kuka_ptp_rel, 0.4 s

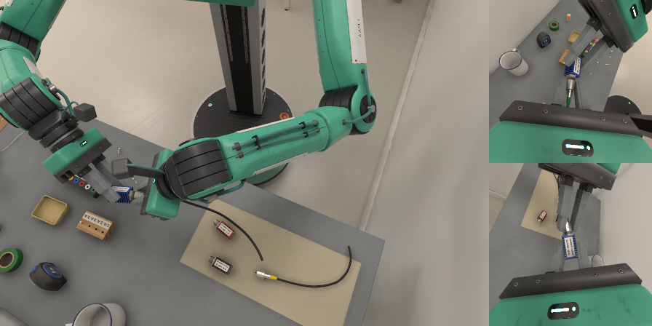R joints 55 34 -53 104 -116 61 -53, 661 -47 245, 42 63 -65, 79 10 60, 24. L joints 53 21 -42 91 75 -79 145, 659 7 243, 12 -70 -70, -99 -13 -4, 17. Torso joints 713. Base. Camera 769 273 766, -38 -15 -91, -22 97 -7

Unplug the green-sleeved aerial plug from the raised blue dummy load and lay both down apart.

R: PTP_REL {A1 -9.48, A2 2.48, A3 1.29, A4 6.34, A5 -19.62, A6 -17.95, A7 -3.24}
R: GRIP(0.0)
L: PTP_REL {A1 3.60, A2 -6.07, A3 3.27, A4 -18.83, A5 17.22, A6 -13.90, A7 8.57}
L: GRIP(0.0)
